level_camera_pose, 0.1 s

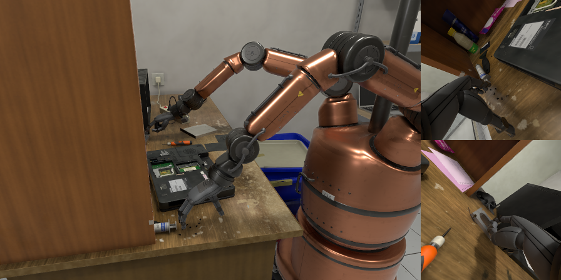R -225 455 1097, -26 96 1, -96 -26 0, 0, tips 27 66 79, 24 92 102, 5 33 54, -9 31 49. L -20 454 553, 7 100 1, 98 -8 20, 81, tips 13 10 103, 18 -89 104, 3 -89 105, -11 -90 102. Camera 483, 0 40 92, 100 0 0
R444614524474596501404474500000t500500500i500500500m500500500r500500500 L495614388507600501598492520081t500500500i500500500m500500500r500500500

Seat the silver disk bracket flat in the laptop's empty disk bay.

R443615524473596501404473500000t500501500 L495613388
